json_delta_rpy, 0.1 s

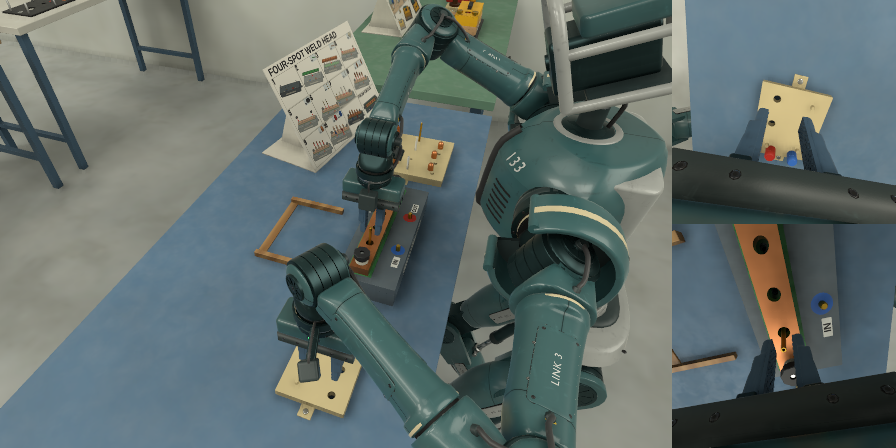R 352 74 117, 0 0 -100, -100 0 0, 20. L 329 402 121, 0 1 -100, 100 1 0, 35. Base. Camera 184 723 736, 26 -69 -68, -94 -35 -1

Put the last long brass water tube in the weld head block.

{"right": {"position": {"x": -0.4, "y": -18.1, "z": 6.7}}}
